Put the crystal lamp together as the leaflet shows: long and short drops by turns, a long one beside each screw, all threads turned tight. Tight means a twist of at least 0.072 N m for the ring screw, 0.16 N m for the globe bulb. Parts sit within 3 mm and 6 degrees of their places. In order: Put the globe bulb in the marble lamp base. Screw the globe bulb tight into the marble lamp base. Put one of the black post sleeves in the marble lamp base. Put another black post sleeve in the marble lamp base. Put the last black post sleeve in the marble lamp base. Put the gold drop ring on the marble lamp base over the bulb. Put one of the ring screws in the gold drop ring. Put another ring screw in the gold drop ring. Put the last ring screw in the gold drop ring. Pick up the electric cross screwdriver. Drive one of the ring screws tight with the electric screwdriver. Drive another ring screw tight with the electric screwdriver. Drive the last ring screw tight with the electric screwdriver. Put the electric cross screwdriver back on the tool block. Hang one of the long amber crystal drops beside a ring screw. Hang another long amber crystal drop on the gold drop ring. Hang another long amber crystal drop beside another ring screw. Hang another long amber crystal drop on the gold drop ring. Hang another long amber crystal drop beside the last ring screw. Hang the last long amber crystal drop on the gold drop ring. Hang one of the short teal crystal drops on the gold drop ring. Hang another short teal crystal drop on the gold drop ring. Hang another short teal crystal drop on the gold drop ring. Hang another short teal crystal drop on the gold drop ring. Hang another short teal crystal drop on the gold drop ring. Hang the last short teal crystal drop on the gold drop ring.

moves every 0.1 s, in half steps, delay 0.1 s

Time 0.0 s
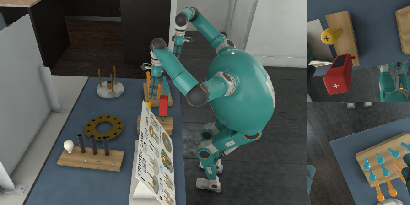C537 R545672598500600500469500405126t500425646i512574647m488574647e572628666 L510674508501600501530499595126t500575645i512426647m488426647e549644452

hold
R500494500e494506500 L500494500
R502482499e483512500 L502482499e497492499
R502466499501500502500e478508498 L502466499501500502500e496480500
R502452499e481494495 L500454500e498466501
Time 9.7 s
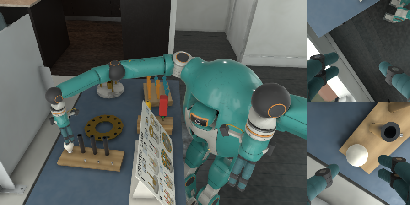C537 R402706452499600500559500420058t500462646i512536646m488536646e459645500 L561632347500600500559500581060t500539645i512462646m488462646e626608352

R498560505
R498548501
R500528500
hold
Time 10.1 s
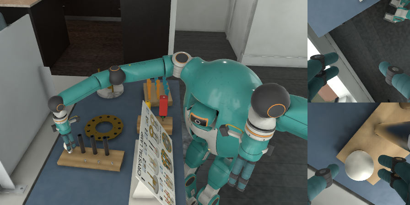C537 R401716453500600500559500420058t500462646i512536646m488536646e460651499 L561632347500600500559500581060t500539645i512462646m488462646e626608352

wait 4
Rt500505500i500495500m500495500
hold
Rt500505500i500495500m500495500
Rt500505500i500495500m500495500
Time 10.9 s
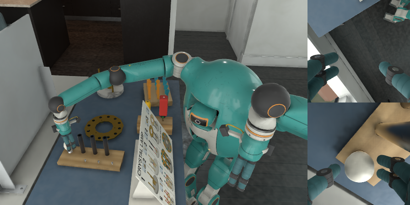C537 R401716453500600500559500420050t500466646i512533647m488533647e460651499 L561632347500600500559500581060t500539645i512462646m488462646e626608352

Rt500505500i500495500m500495500
Rt500505500i500495500m500495500
Rt500505500i500495500m500495500
Rt500501500i500499500m500495500
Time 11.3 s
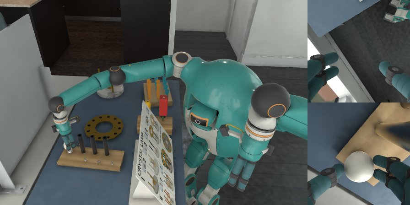C537 R401716453500600500559500420039t500471646i512528647m488527647e460651499 L561632347500600500559500581060t500539645i512462646m488462646e626608352

Rt500503499i500498499m500499499
Rt500507498i500495499m500496499
Rt500512497i500492498m500493498
Rt500512497m500492498
R500496500i500491498m500491498
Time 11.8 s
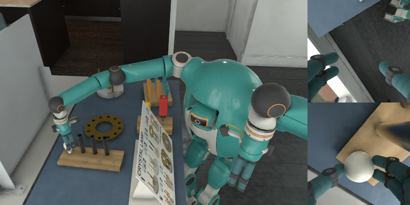C537 R401716453500600500559500420038t500472645i512527646m488527646e460651499 L561632347500600500559500581060t500539645i512462646m488462646e626608352

R500488500
R500466504
R498434512500498500500
R496424538500496500500e492454544
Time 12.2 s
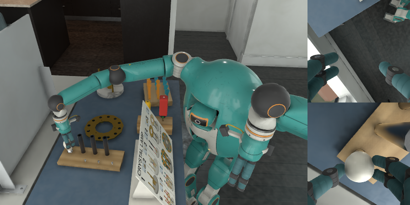C537 R401711454500600500560500420037t500473645i512527646m488527646e459647502 L561632347500600500559500581060t500539645i512462646m488462646e626608352

R494440576500492500500
R494458604499490498500
R496470612499490498500
R498472613499490498500
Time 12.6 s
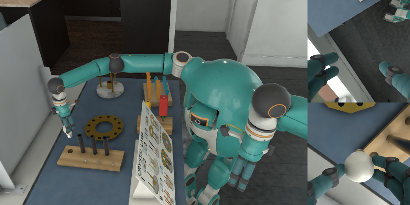C537 R400698471499600500564500423037t500473645i512527646m488526646e458640522 L561632347500600500559500581060t500539645i512462646m488462646e626608352

R501472614500490500500
R504472617500488500500
R506472616499488498500e526472585
R509472613501490497500e531470576
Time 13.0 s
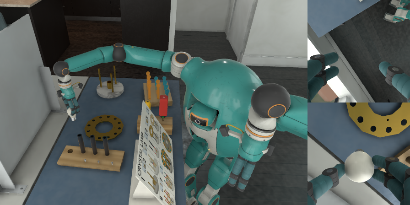C537 R401692497499600499571500429037t500473645i512527646m488526646e462635543 L561632347500600500559500581060t500539645i512462646m488462646e626608352

R513472613502490499500
R517472612500488500500
R520472613500488500500
R523470611499490498500
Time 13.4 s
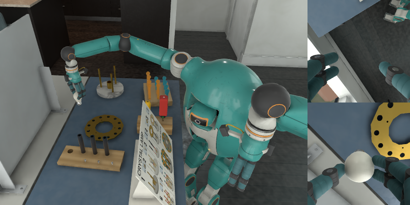C537 R404686521499600499576500436037t500473645i512527646m488526646e471629559 L561632347500600500559500581060t500539645i512462646m488462646e626608352

R525472611501490497500
R528472612502488499500
R533472608500488500500
R535472609500490500500
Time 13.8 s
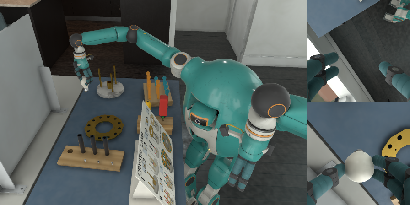C537 R410680546500600500582500442037t500473645i512527646m488526646e482622571 L561632347500600500559500581060t500539645i512462646m488462646e626608352

R538472610500490500500
R541472606501490497500
R545472605501490497500
R543476595500490500500e547482526
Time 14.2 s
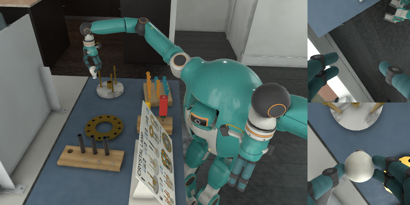C537 R419674570500600500586500449037t500473645i512527646m488526646e494615578 L561632347500600500559500581060t500539645i512462646m488462646e627608352

R537478580500492500500
R525486552500494500500
R511494522
R501500504
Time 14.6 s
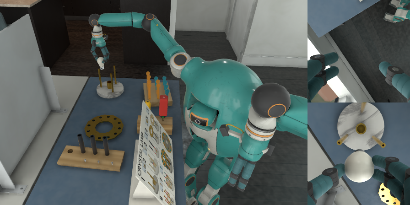C537 R426670584500600499589500454037t500473645i512527646m488526646e500613581 L561632347500600500559500581060t500539645i512462646m488462646e626608352

R497500499502500499500
hold
R500500500
hold
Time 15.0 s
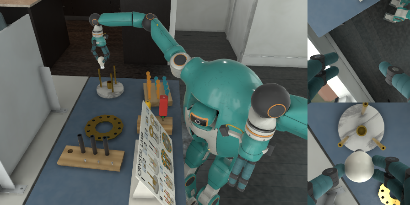C537 R426670584500600500589500454037t500473645i512527646m488526646e500614581 L561632347500600500559500581060t500539645i512462646m488462646e626608352

hold
R511524511
R520550522
R526564528498500501500
R526570528499500503500
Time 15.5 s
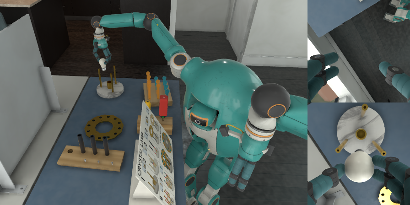C537 R429677587500600500589500454037t500473645i512527646m488526646e503613583 L561632347500600500559500581060t500539645i512462646m488462646e626608352

R522574523
R515576516
R507566506
R503550501
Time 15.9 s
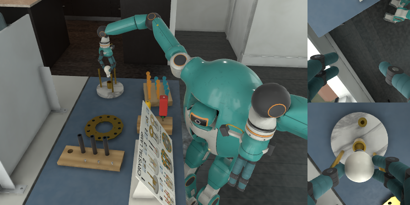C537 R433694592499600500589501454037t500473645i512527646m488526646e503614583 L561632347500600500559500581060t500539645i512462646m488462646e626608352

R501534502
R500522500
R499518498
R500518500
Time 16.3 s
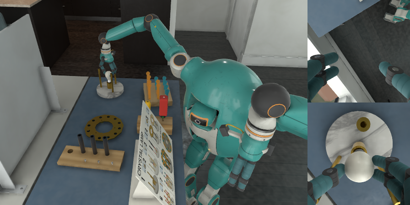C537 R433700592499600500589501454037t500473645i512527646m488526646e502615583 L561632347500600500559500581060t500539645i512462646m488462646e626608352

R500514500
R500508500
hold
hold
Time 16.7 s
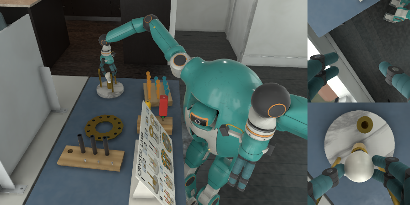C537 R433702592499600500589501454037t500472645i512527646m488526646e501615583 L561632347500600500559500581060t500539645i512462646m488462646e626608352

hold
Rt500506498i500496499m500496499
R501504497t500499500i500499500m500499500
R499502498t500499500i500502500m500502500
R499498498t500498500i500503500m500503500
R498492501t500497500i500504500m500504500
R499482503499500498500i500503500
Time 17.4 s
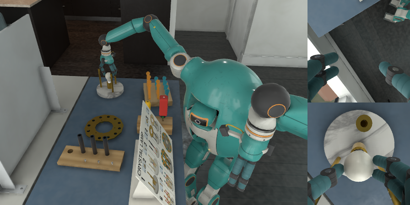C537 R433702592499600500589501454043t500469645i512529646m488528646e501615583 L561632347500600500559500581060t500539645i512462646m488462646e626608352

R499476503t500498500m500503500
R500478500
R500488500
Ri500501500
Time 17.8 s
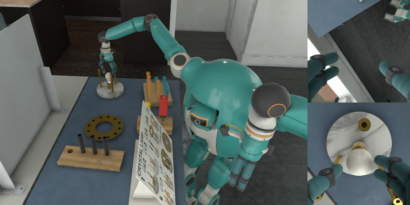C537 R433698592500600499589500454047t500467645i512531646m488531646e502614583 L561632347500600500559500581060t500539645i512462646m488462646e626608352

Rm500501500
hold
Rt500504500i500496500m500497500
R500504500t500505500m500496500
R500508500t500505500i500496500
R500508500t500505500i500496500m500496500
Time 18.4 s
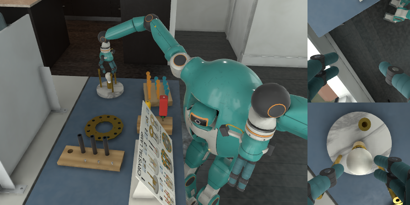C537 R432698592500600499589500454041t500471645i512529646m488529646e502615583 L561632347500600500559500581060t500539645i512462646m488462646e626608352

Rt500505500i500496500m500496500
Rt500505500i500496500m500496500
Rt500505500i500496500m500496500
Rt500501500i500496500m500496500
